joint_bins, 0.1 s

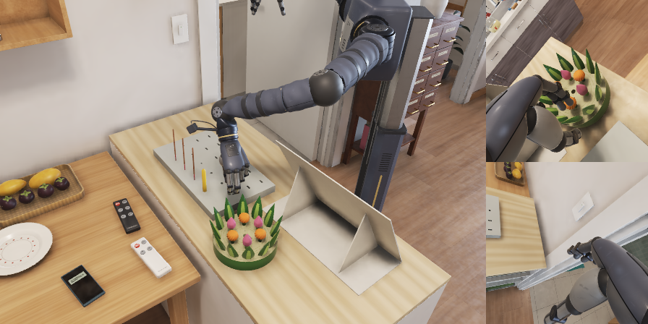R joints 145 56 -112 136 92 -78 78, 402 -181 455, 0 0 -100, 100 0 0, 96, tips 15 -12 123, 21 106 124, 4 106 125, -13 107 122, -28 104 102. L joints 86 60 -111 79 66 -92 136, 497 531 150, 0 -1 -100, 38 -93 1, 38, tips 15 -20 124, 24 -73 125, 6 -73 126, -10 -41 65, -22 -40 59. Torso joints 821. Base. Camera 411 1485 959, 4 -80 -60, -100 -6 2

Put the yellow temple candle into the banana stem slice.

128 128 128 128 128 128 128 255 128 128 128 128 128 128 128 128 128 128 128 128 128 128 128 128 118 131 123 129 125 126 100 128 128 128 128 128 128 128 128 128 128 128 128 128 128 128 128 128 128 128
